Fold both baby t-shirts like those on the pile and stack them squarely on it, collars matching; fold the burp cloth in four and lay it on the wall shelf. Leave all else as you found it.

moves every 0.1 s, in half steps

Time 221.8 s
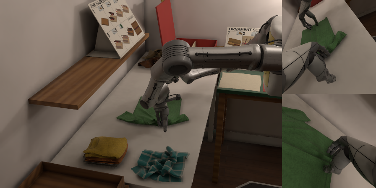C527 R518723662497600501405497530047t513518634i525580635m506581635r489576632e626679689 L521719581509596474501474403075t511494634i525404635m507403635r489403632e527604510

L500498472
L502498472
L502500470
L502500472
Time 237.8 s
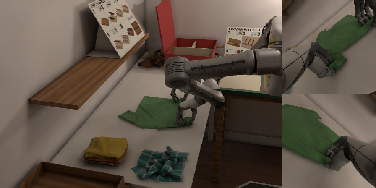C527 R546723655497600501403497525021t515530635i525568635m506566635r489565631e648682693 L548723598497600501597503474022t515474634i525433635m507438635r489437632e530627531

Rt501507499i500496500m500495500r500495500 Lt501494500i500505500m500506500r500506500
Rt501507500i500496500m500495500r500495500 Lt501493500i500505500m500505500r500506500
Ri500496500m500495500r500495500 Lt501493500i500505500m500505500r500506500
Rt501505500i500496500m500495500r500495500 Lt501493500i500505500m500505500r500506500
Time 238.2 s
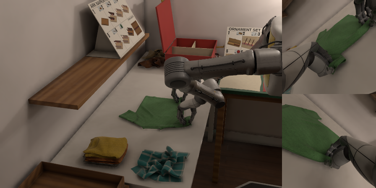C527 R546723655497600501403496525009t516537635i525563635m506560636r489559631e648682693 L548723598497600501597503474011t515469635i525439636m507444635r489444632e530627531

Rt501506500i500495500m500495500r500495500 Lt501492500i500506500m500505500r500505499
Rt501507499i500495500m500494499r500495500 Lt501492500i500506500m500504500
Rt501507500i500495500m500494500r500495500 Lt501496499i500506499
Rt501508499i500495500m500494499 Lt501490497i499505498m499503499r500501500
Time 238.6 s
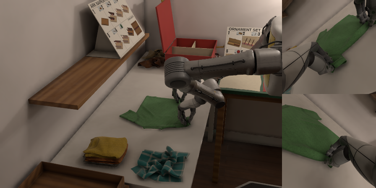C527 R546723655496600501403496525001t517539636i525558636m506556636r489552632e648682693 L548723598497600501597503474000t516464635i525446635m507448636r489448631e530627531

Rt501503499i500494499m500499499 Lt503474491i496513495m499508496
Ri500493499 Lt505461482i495519491m499512493
Rt503521493i498491496m500493497 Lt506458478i495522488m499513492
Rt505537485i496484493m499488495 Lt506458478i495523488
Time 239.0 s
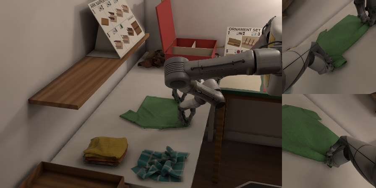C527 R546723655496600501403496525000t517540635i526555635m507555636r489551631e648682693 L548723598497600501597503474000t517460634i524446636m505449635r489449631e530627531

Rt507548475i494479488m499485492 Lt506459478
Rt506545475i492479489 Lt505459478
Rt506543475i490481489 Lt505459478
Rt506542476i492477488 Lt505459478
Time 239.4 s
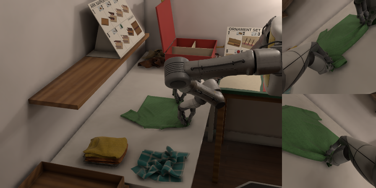C527 R546723655496600501403496525000t518545634i527557636m502554635r489550631e648682693 L548723598497600501597504474000t517459634i525446636m505449635r489449631e530627531

Rt506541476m503487493 Lt505459478
Rt506541476 Lt505460478
Rt506541476 Lt505460478
Rt506541477 Lt505460478
Rt506541477 Lt505460478
Rt506541477 Lt505460478
Rt506541476 Lt505460478
Rt506541476 Lt505460478
Rt506541477 Lt505460478
R500500498t506541477 L498500498500500500500t505460478
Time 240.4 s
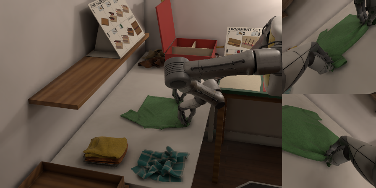C527 R546723655496600501403496525000t518545634i527557636m506555636r489551631e648682693 L548723598497600501597504474000t517459634i525446636m505449635r489449631e530627531

R500496498500502498500t506541477 L496492497500502498500t505460478
R500492498499504496500t506541476 L494480499500504498500t505460478
R500486498499506494500t506541476 L490464501499506496500t505460478e493458491
R500482498497506492500t506541476 L486456502497506492500t505460478e492442489
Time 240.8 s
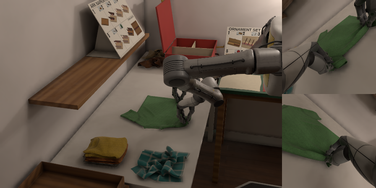C527 R546722655499600500404499528000t518545634i527557636m506555636r489551631e647682693 L547719598499600500596501472000t517459634i525446636m505449635r489449631e529623529

R500482500497504492500t506541476 L479454505497504490500t505460478
R498486500497502490500t506541476 L473460506495502489500t505460478
R494488499496502487500t506541476 L468464510496502487500t505460478
R494490499496502485500t506541476 L464468509496502485500t505460478
